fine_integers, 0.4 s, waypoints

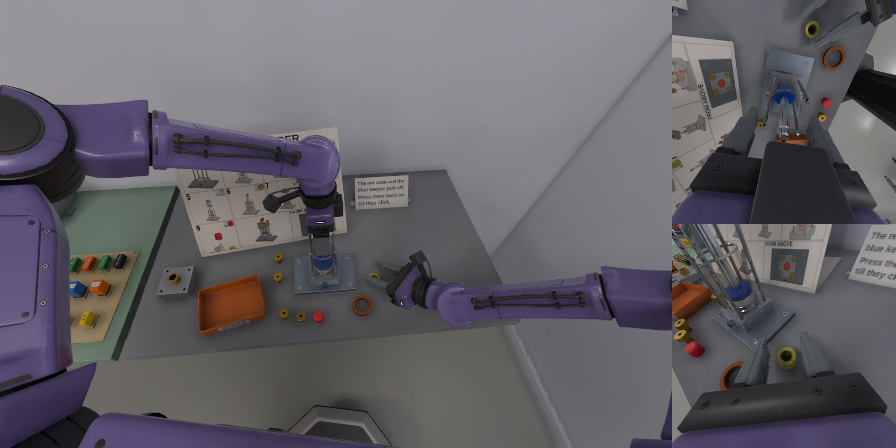R 482 -58 41, 50 74 -46, 83 -56 0, 44. L 489 78 176, 0 0 -100, -98 -19 0, 70. Base. Head 6 51. Camera 126 8 681, 62 6 -78, 10 -99 0
48162,-5761,4143,-20561,-10949,-12573,4392,48941,7786,17571,24264,-19948,41,7000,0,0,0,1023,8985

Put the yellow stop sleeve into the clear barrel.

48142,-5758,4145,-20569,-10944,-12577,4392,47861,13338,20276,24235,-19936,-15,7000,9,0,0,1021,8982
